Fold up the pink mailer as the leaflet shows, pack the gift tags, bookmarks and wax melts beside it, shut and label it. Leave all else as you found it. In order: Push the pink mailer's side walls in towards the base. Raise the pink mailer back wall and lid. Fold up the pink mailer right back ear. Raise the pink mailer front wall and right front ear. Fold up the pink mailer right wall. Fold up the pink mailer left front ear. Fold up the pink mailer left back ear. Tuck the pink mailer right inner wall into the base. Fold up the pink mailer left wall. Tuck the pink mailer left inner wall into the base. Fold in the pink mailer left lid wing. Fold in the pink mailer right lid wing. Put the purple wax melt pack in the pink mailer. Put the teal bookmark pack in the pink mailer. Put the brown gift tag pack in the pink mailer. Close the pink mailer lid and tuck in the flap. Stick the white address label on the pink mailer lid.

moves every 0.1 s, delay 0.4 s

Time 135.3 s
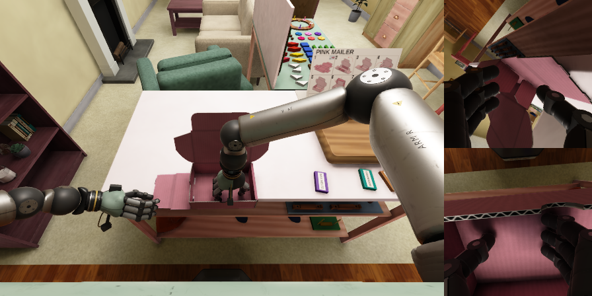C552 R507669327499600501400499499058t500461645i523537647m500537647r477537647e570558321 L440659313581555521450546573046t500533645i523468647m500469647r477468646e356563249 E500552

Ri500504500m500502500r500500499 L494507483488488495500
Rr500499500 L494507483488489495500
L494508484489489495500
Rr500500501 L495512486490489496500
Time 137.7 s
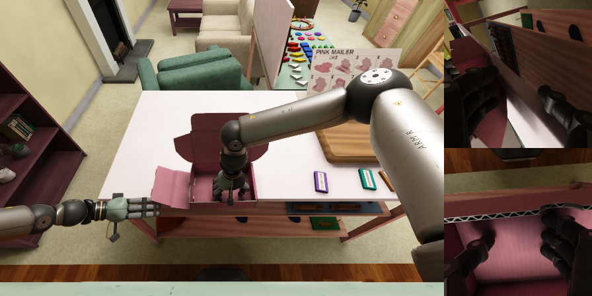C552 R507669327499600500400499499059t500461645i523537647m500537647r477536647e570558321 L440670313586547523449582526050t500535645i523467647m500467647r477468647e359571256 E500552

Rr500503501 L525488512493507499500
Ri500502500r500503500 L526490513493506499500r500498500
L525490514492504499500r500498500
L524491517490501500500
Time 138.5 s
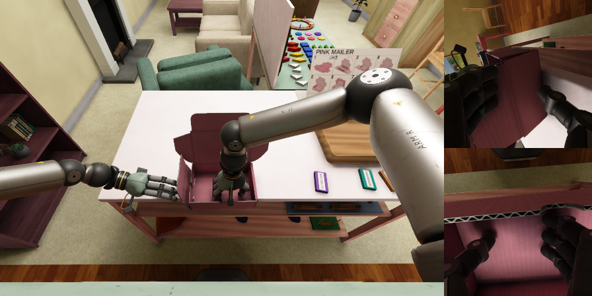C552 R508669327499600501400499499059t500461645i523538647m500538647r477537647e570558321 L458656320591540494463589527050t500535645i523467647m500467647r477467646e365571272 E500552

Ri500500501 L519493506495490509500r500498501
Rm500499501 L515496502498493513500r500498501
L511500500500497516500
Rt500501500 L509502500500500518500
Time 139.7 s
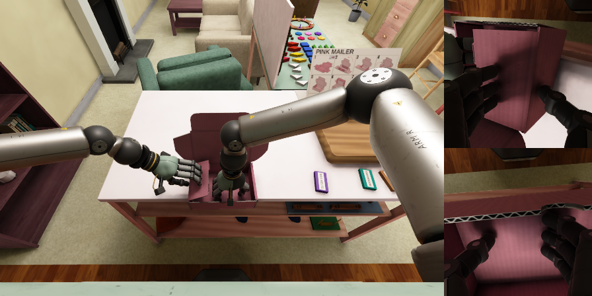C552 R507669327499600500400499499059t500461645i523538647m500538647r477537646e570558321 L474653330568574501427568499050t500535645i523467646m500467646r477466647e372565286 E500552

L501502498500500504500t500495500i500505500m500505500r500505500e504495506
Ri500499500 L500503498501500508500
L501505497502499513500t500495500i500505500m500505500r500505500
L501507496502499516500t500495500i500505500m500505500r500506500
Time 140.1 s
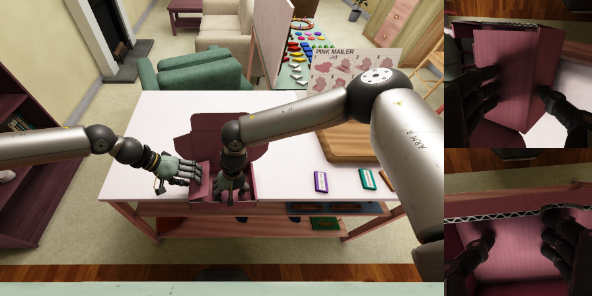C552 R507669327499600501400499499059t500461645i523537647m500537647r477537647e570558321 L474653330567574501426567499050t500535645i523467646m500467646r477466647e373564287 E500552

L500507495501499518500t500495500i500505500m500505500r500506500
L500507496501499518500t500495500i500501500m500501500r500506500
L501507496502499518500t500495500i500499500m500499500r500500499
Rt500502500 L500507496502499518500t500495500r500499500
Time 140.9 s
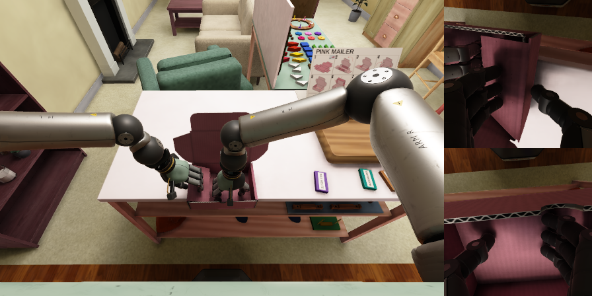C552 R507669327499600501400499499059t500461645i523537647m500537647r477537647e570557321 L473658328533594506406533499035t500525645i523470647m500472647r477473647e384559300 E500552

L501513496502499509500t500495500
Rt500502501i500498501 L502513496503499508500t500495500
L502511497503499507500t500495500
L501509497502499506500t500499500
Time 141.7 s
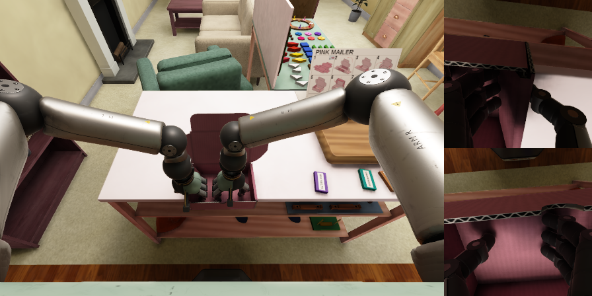C552 R507669327499600501400499499059t500461645i523538647m500537646r477537647e569558321 L473667325503599513400503497028t500516645i523469647m500470647r477472647e407559314 E500552

L500498500501501492500t500483492i500509498m500509498r500510497
L500498499501502490500
L500497499500502488500
Rm500497501 L500497499500502488500
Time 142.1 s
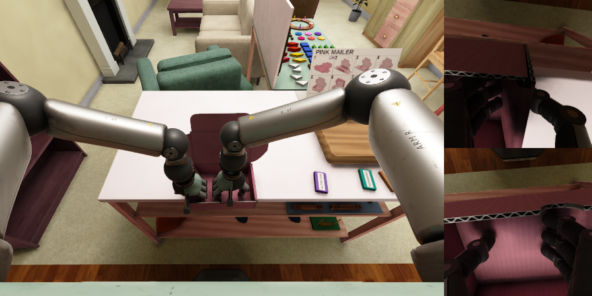C552 R507669327499600500400499499058t500461645i523538647m500537646r477537647e569558320 L473669325503599514400503498022t500513644i523472646m500473646r477474646e408560314 E500552

L500497499500502489500e473503482
L500496500500501489500
Rt500503500r500504501 L501496500501501491500
Ri500497501 L501496500501501494500
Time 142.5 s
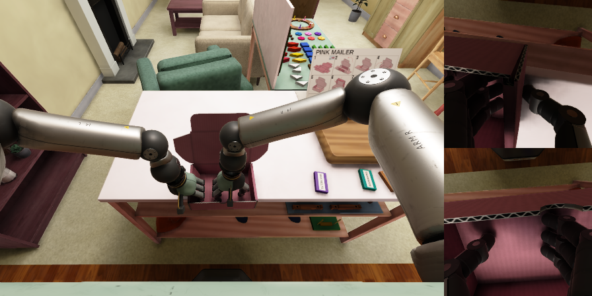C552 R507669326500600501400500499058t500461645i523537646m500537646r477537646e569558320 L473668325516598514401516499020t500513644i523474646m500475646r477476646e396562308 E500552

L501497500500500499500
L502498500500499503500
L503498500500499507500
L503499500500499509500
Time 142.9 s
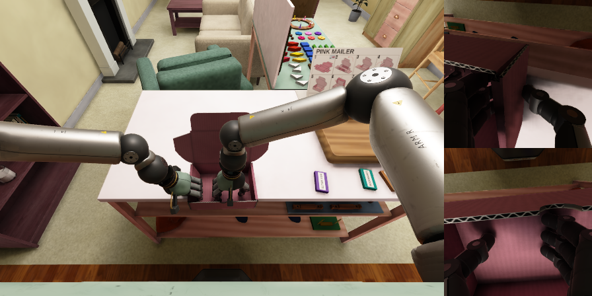C552 R507668326500600501400500499058t500461645i523537646m500537647r477537647e570557320 L473667325532594514405532502019t500513644i523474646m500475646r477476646e386563300 E500552

L502499500500499508500
Ri500497500 L502499500500499506500
Rr500504501 L501500500500499504500
Rt500503499
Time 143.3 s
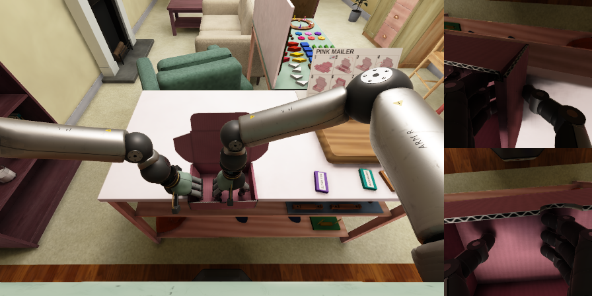C552 R507668327499600500400499499058t500461645i523537647m500537647r477537647e570557321 L473667325526595514404526501019t500513644i523475646m500476646r477477646e388563302 E500552

Rr500505501
hold
R504510496t500502500i500499500m500499500r500507501
R504506496t500501500i500499500m500501500
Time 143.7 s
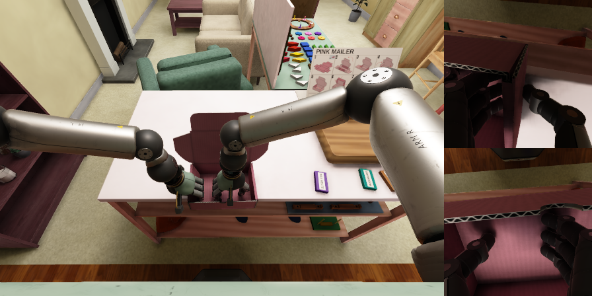C552 R507668327499600501400499499058t500461645i523537647m500537647r477537647e570557321 L473667325519597514402520500019t500513644i523475646m500476646r477477645e393562306 E500552

R503499496i500500501r500508500
R502489497499499498500t500499500i500500501
R500477501t500498500i500501500m500501500r500505500 L501500500
R499468505500499499500t500497500i500502499r500498500 L500500501e505497503
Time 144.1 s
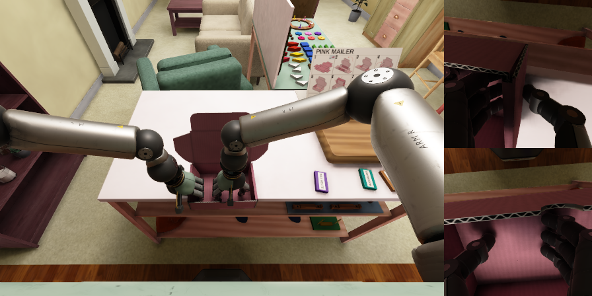C552 R507669327499600501400499499058t500461644i523537647m500537647r477537647e570558321 L473667325519597514402520500019t500513644i523475646m500476646r477477645e394562307 E500552

R498467507r500496500 L500501504500500501500
R496468511500498500500r500495500e497478499 L499501508
R494472514500497500500e494479499 L499500510
R489480520500495501500 L499500512500501501500
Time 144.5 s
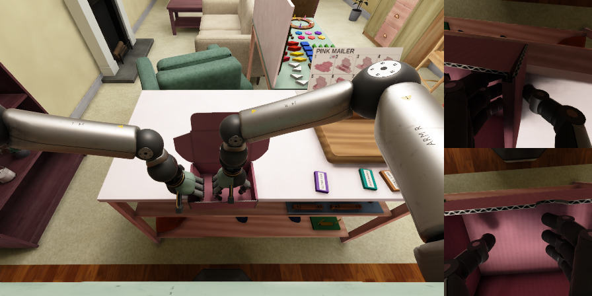C552 R507662326500600500400500498059t500461644i523538647m500538647r477544647e570554320 L473667324519597514402520500019t500513644i523475646m500476646r477477645e394561306 E500552

R485489524500494501500 L500501512
R483492527500493501500 L500501511
R483493527500492502500 L500500511500500500500
R482493528500492502500 L500500512
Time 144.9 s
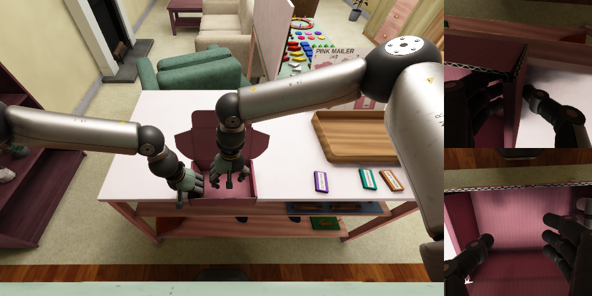C552 R505649332500600500400500495061t500460644i523539646m500538647r477540647e570545320 L473667328519597514402519500019t500513644i523475646m500476646r477477645e394560307 E500552

R482494528500492501500 L501501511500501501500
R483495526500492501500 L501500508
R482495524501493502500 L500500506
R481500515501496501500 L500501503
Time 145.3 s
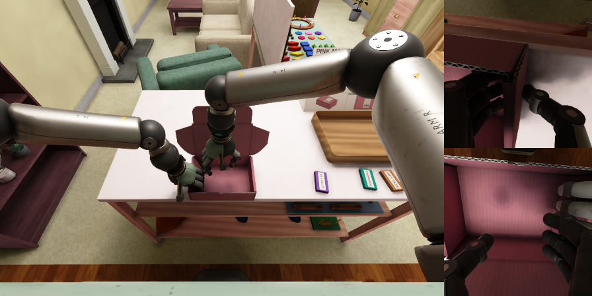C552 R497646344498600499401498484061t500460644i523539646m500538647r477539647e563543320 L472667334519597514402519501019t500513644i523475646m500476646r477477645e395560307 E500552

R481505506 Lt500483492m500507498r500507499
R484506501
R488505499
R495503499
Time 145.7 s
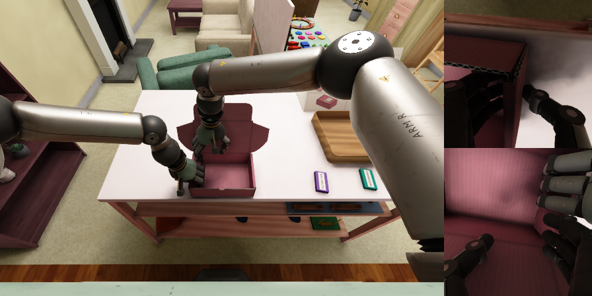C552 R489644355496600499404496473061t500460644i523539646m500538647r477539647e552543319 L472667337519597513402519503019t500513644i523475646m500476646r477477645e397560308 E500552

R499501499500499501500
hold
hold
R501499499
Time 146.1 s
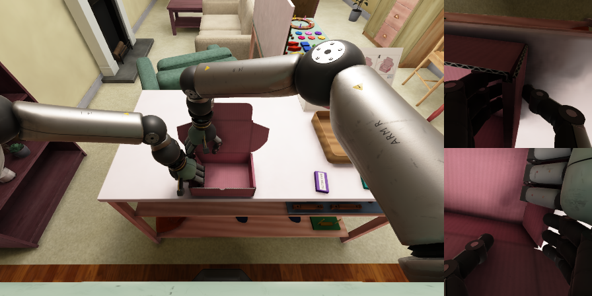C552 R482646356497600499404497472061t500460644i523539646m500538647r477539647e543546319 L473667338519597514402519503019t500512644i523475646m500476645r477477646e397560308 E500552

hold
R502499499
R503499500
R503499500
R502499499
hold
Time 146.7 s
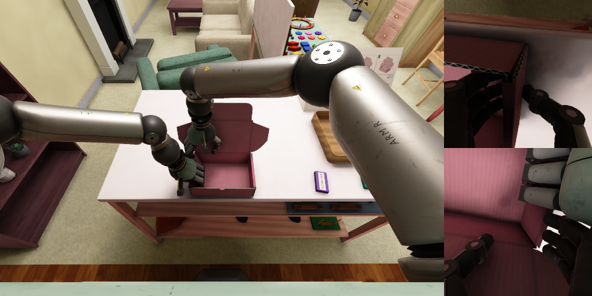C552 R482646356496600499404496472061t500460644i523539646m500538647r477539647e543546319 L473667338519597514402519503019t500512644i523475646m500476645r477477646e397560308 E500552

hold
R510497498e507496501 Lt500482491i500508498m500509498r500509499
R519495496500501500500e517492502 Lt500480490
R528496491501505500500 Li500509498m500510497r500510498
R534499485500508499500 L501500499
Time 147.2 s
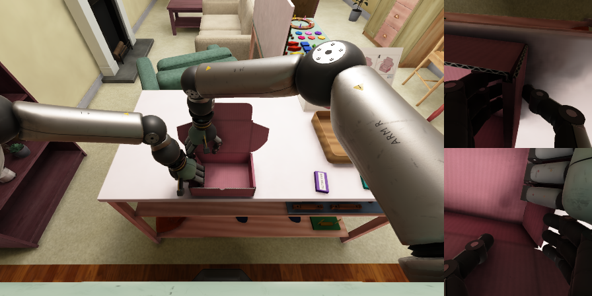C552 R483646356496600499404496472061t500460644i523539646m500538647r477539647e543546319 L472667338519597514402519503019t500512644i523475646m500476645r477477646e397560308 E500552

R534503479500511498500
R531508474500514497500
R528513473500514497500
R524517477500512498500
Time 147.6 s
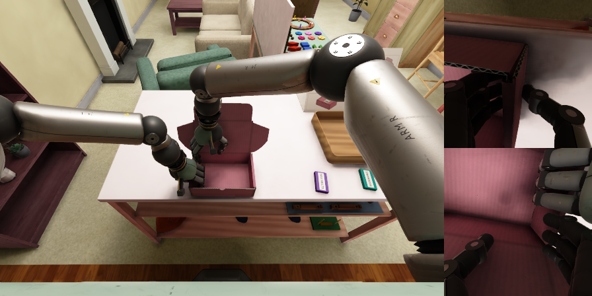C552 R490646355496600499403496475061t500460644i523539646m500538647r477539647e552544320 L473667338519597514402519503018t500512644i523475645m500476645r477477646e397560308 E500552

R514526487500508499500e509514501
R505534495
R501533498 L500500499500500500500
R500527498
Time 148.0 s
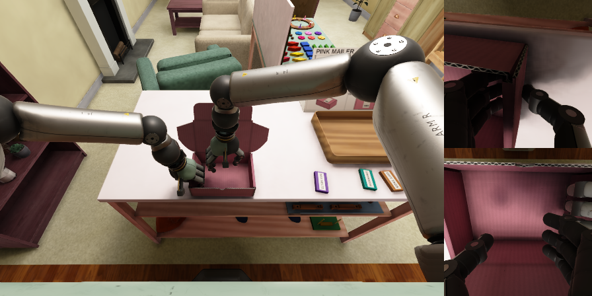C552 R502648346499600500400499491061t500460644i523539646m500538647r477539647e566545320 L472667338519597514402519502018t500512644i523475645m500476645r477477646e397560308 E500552

R501520499
R501517499
R501513499 L501500498500500500500
R501510498 L502500497500501499500
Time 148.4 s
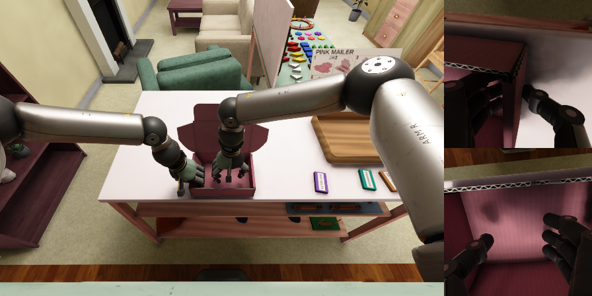C552 R507663341501600500400501501061t500460644i523539646m500538647r477539647e567554320 L472668338519597514402519502018t500512644i523475645m500476645r477477646e397560308 E500552

Rm500502501 L501500497500502495500
Rt500500501m500503501 L501499497500502491500
R502509499i500501501r500502501 L500499497499502489500
Rm500504501 L500498497499502488500
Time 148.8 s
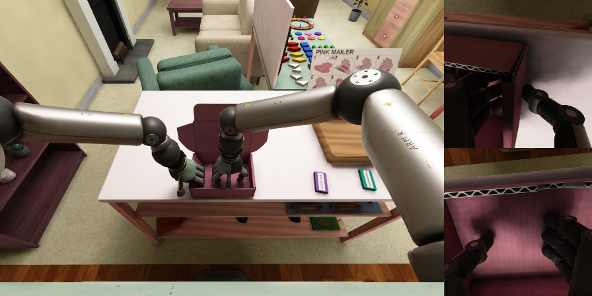C552 R507669342500600500400500500060t500460644i523539646m500537646r477538646e566558321 L472668338520597514402520502018t500512644i523475645m500476645r477477646e396561308 E500552

Rr500503501 L501497497500502488500
Rm500505501 L501496497500502489500t500481491i500509498m500510498r500510498
L502495497500502492500
Rt500500501m500505501r500503501 L503495499500502495500m500510497r500510497
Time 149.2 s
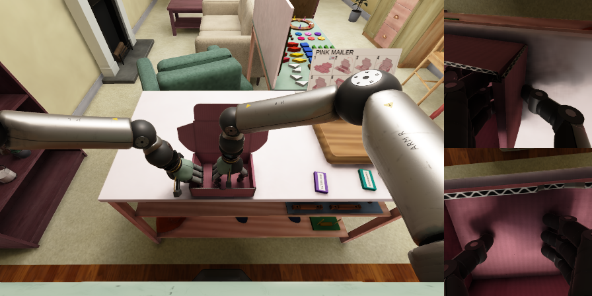C552 R507669342499600501400499500060t500459644i523538646m500537646r477538646e567559321 L472668338530594513405530504016t500511643i523476646m500477645r477478646e390563304 E500552

Ri500501501 Lt500482491i500509497m500510497r500510497
Lt500481491
Rm500505501
R502510499i500501501
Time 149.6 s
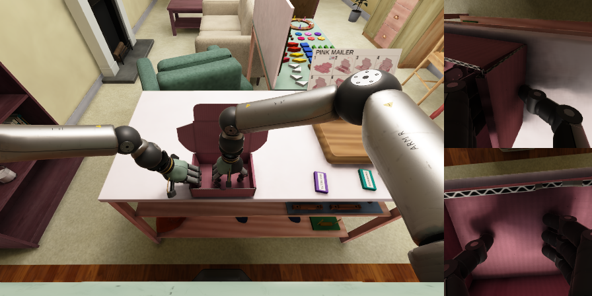C552 R507669342499600500400499500061t500459645i523539646m500538646r477538646e567559321 L472668337542590513409542506013t500509643i523477646m500478645r477479646e383565298 E500552

Rm500506501r500503501 Li500507498
Rr500503502
hold
Ri500502502
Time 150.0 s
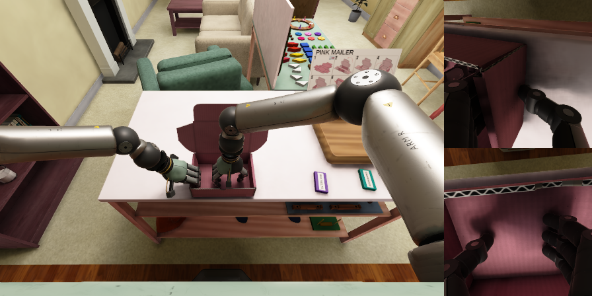C552 R507669342500600500400500500061t500459645i523539646m500538646r477539646e566559321 L472668338544589512410544507010t500508643i523479645m500480645r477481646e383566297 E500552

Ri500502501m500506501 L505496499500500500500
L505496499500500502500
R502508499r500504501 L505496499500500505500
R502503499m500504501 L506497499500499509500t500483491i500505498m500506498r500507497e515491515
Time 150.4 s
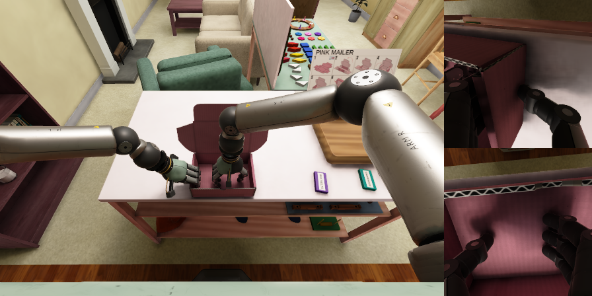C552 R507669342499600500400499500062t500459645i523539647m500539646r477539646e567559321 L471668338544589512410544507009t500508644i523480645m500481645r477482646e383566297 E500552

R502494499i500503501e496494501 L506497499500499511500e522490519
R502482499m500503501 L506498499501498512500e524492519
R501469499t500500499i500500499m500498499r500500499 L503499499501498511500t500483491i500507498m500508498r500508498e525495517
R500462498m500496499r500498499 L502499498500499509500
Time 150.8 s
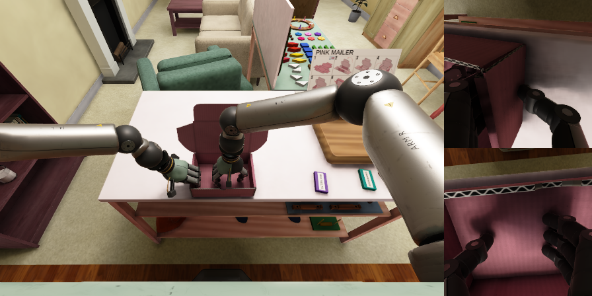C552 R507669342499600500400499500063t500459645i523538647m500540647r477538647e567559321 L472668338540591512408540506009t500508644i523480645m500481645r477482646e385565299 E500552

R497463502500499500500i500498499m500496499 L501500499500499506500
R491470508499495500500
R484477514499492501500r500499500
R476484519500489502500
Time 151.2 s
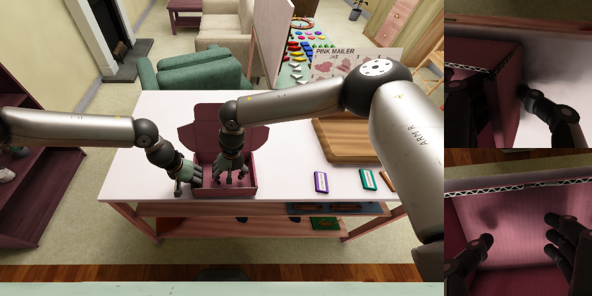C552 R507662341500600500400500500067t500459646i523541648m500543648r477542648e567552320 L472667337524596513403524504008t500506643i523480645m500481645r477482645e393560306 E500552

R472489522500487502500 L500500499
R471490523500486502500
R473494517500489502500
R475500509501494502500e471503498
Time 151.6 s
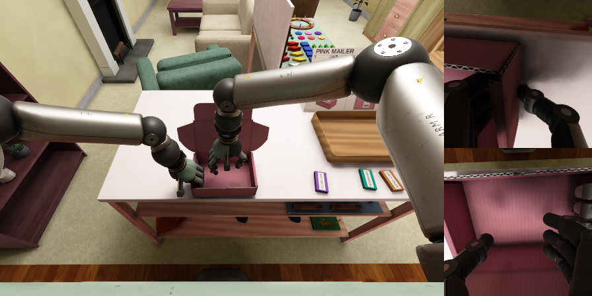C552 R504649344500600500400500495063t500459645i523539647m500540647r477540647e565545320 L472667337519597514402519503007t500506643i523480645m500481645r477482646e396560308 E500552

R479505503501497501500e475506498
R486506501e481506498
R491504499500500500500
R497501499
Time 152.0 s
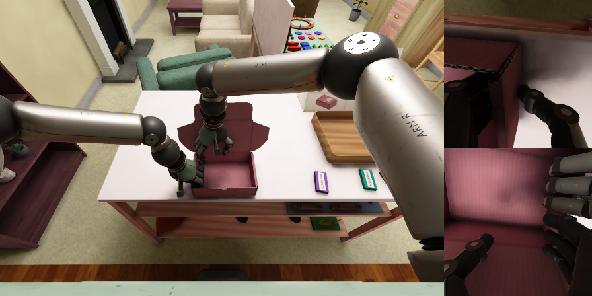C552 R491644354497600499403497475063t500459645i523539647m500540647r477539647e552544320 L473667337519597513402519503007t500506643i523480645m500481645r477482646e397560308 E500552

hold
hold
hold
R501502498500499500500
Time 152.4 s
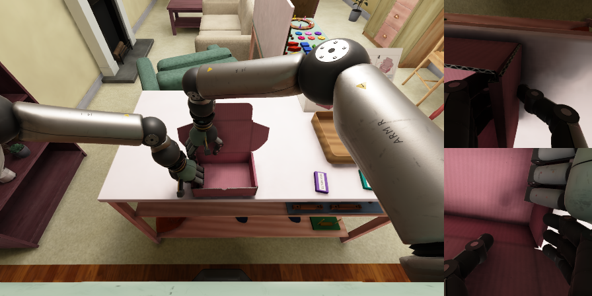C552 R483647355496600499404496473063t500459645i523539647m500540647r477539647e544545319 L473667337519597514402519503007t500506643i523480645m500481645r477482646e397560308 E500552

R502506498500498500500
R503509497500498500500
R504509498 L501501499500500501500
R504509498500499500500
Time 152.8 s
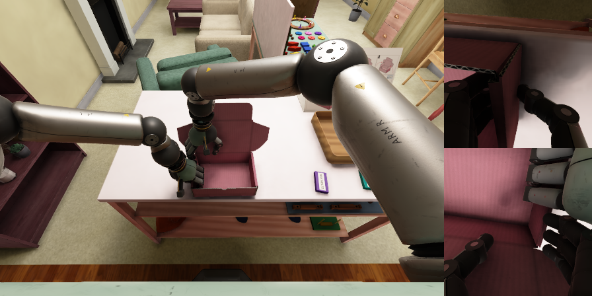C552 R483647355496600499404496473063t500459645i523539647m500540647r477539647e544545319 L473667337519597514402519503007t500506643i523480645m500481645r477482646e397560308 E500552

R503508499 L501502499500500502500
R504509498m500499500 L501503499
R506512498
R507514499m500498501 L501504499500501502500
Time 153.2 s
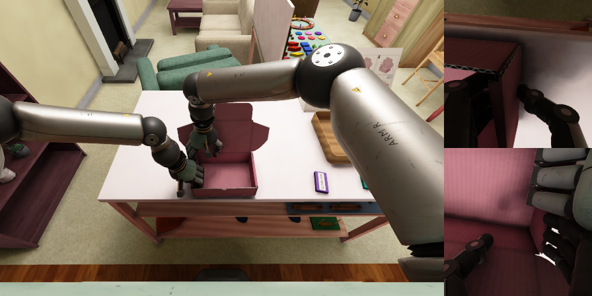C552 R484650355497600499404496471063t500459645i523539647m500540647r477539647e544547319 L473667337519597514402519503007t500506643i523480645m500481645r477482646e397560308 E500552

R507516498m500497502
R507517498r500497500 L501505499t500485492r500509497
R507517498m500495503 L501505499499500501500
Rm500494504
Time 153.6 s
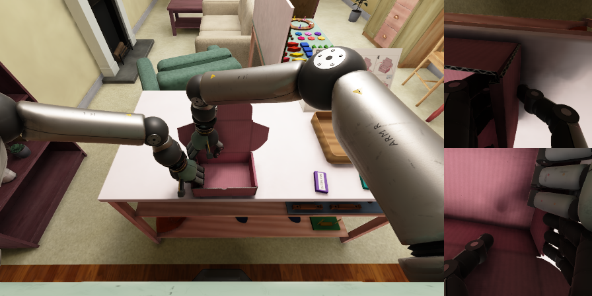C552 R484651356495600499405495470064t500459645i523539647m500541645r477540647e546549320 L472668338518597514402518503007t500506643i523480645m500481645r477482646e398560309 E500552

Rm500493504r500495501
hold
Rm500492504r500494501
Rm500491504
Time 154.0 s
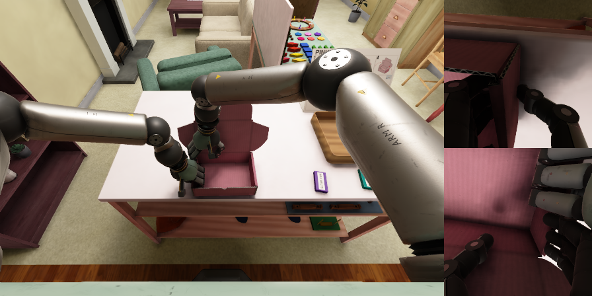C552 R485652357492600499405492470066t500459645i523539647m500543645r477542646e548549321 L473668338516598514401516503007t500506643i523480645m500481645r477482646e399560311 E500552

Rr500494500
Rm500491504r500494500
R506518498m500491504r500494500
R507520498m500490504
R508521498
R508522498r500494499
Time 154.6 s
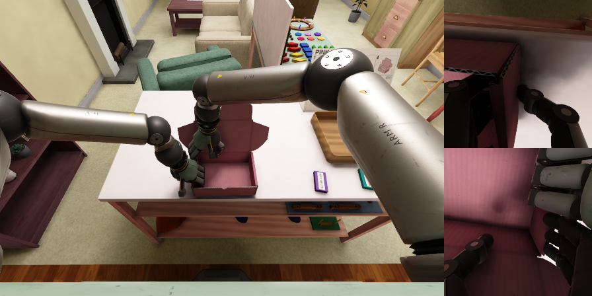C552 R485652357491600498405491469064t500459645i523539647m500541646r477540647e548549321 L473668338516598514401516503007t500505643i523480645m500481645r477482646e399560311 E500552

Rm500489503
hold
R507522497m500488503
R507522497501501492500
hold
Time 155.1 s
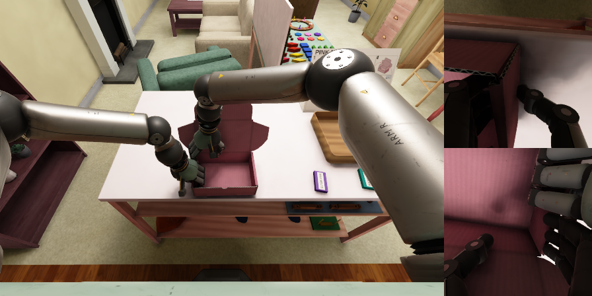C552 R485652357490599498405490469065t500459645i523539647m500541646r477540647e549550322 L473668339516598514401516503007t500505643i523480645m500481645r477482646e399560311 E500552

Rm500488504
R507521497m500487504 Lt500489495i500506499m500507498r500507498
R506518497 Lt500496499i500502500m500502500r500503500
R505514497 L500503498499500500500t500501500i500499500m500499500r500499500
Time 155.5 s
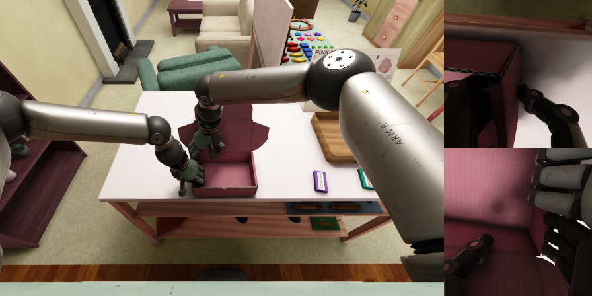C552 R485652357489599499405489469064t500459645i523539647m500541646r477539647e550550322 L473668339516598514401516503007t500505643i523480645m500481645r477482646e399560311 E500552

R502508497m500486503r500497500 L501502498499499500500
R500501497m500486502r500502500 L502501498499499499500t500501500i500499500m500499500
R501494498m500487500r500504500 L503499498499499498500t500501500r500499500
R502488498r500505500 L504497497t500503500i500497500m500497500r500497500
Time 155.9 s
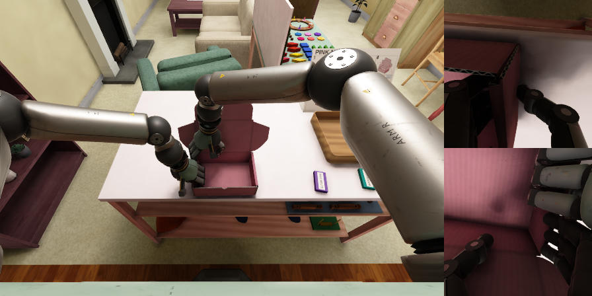C552 R485651357489599499405490469064t500459645i523539647m500541647r477536646e550550322 L473668338516598514401516503008t500506643i523479645m500480645r477481646e399560311 E500552

R502484498m500501498 L504497497500499499500t500511500i500493500m500493500r500492500
R503487497m500509498 L504497498t500518501i500491501m500492501
R503493498m500511498 L502499498500499500500t500516501i500494501
Lm500497501r500499501
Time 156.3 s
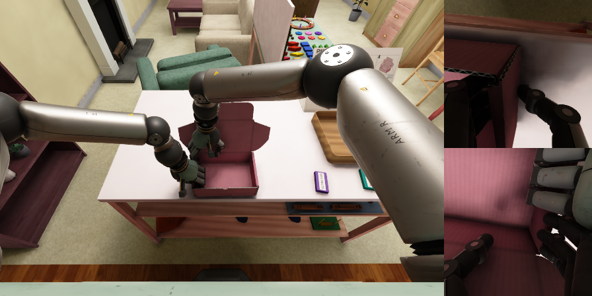C552 R485650355494600498405494470055t500459645i523539647m500532650r477536646e548548320 L473668337518598512402518501011t500508643i523478645m500479645r477480646e399560309 E500552

R501500499 Lm500500501
Li500501500m500502500r500502500
Li500502500r500503500
L501499499i500503501m500503500r500503500
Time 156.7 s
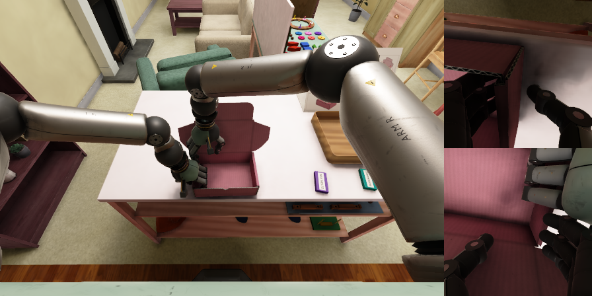C552 R485645355496600499405496470059t500459645i523539647m500536647r477539646e547544319 L474667336518597512402519500033t500522644i523470646m500471646r477472646e398560309 E500552

Li500503500m500503500
R501500498 L501499499i500503500m500503500
L501499499i500503500
Li500503500
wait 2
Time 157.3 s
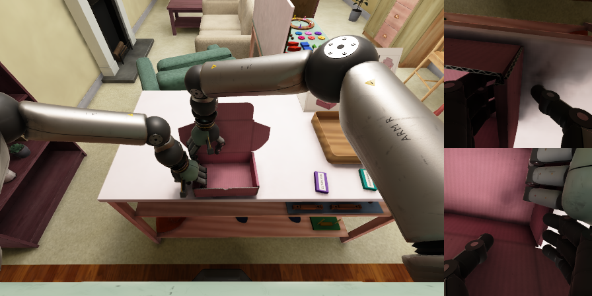C552 R486645355496600499405496470062t500459645i523539647m500539647r477539646e547544319 L474667336518597512402519500034t500526645i523473647m500474647r477476647e399560309 E500552

R502501499 Lt500497500i500503500m500503500r500504500
R501502499 Lt500496500i500505500m500505500r500505500
R501502499 L502500499i500505500m500505500r500505500
R501503499 L503500499501500500500t500496501i500505500m500505500r500505500
R501504499500499500500 L502499499501499500500t500496501i500505500m500505500r500505500
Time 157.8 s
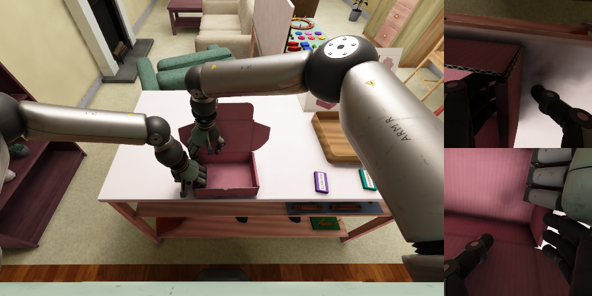C552 R485645354496600499405496470062t500459645i523539647m500539647r477539646e547544319 L474667336518597512402519500032t500526645i523476647m500476647r477476647e399560309 E500552

R500504498 L502499498t500496500i500505500m500505500r500505500
R500502498 Lt500495500i500505500m500505500r500505500
R501501499 L502500499501500500500t500494500i500505500m500505500r500505500
Li500505500m500505500r500506500
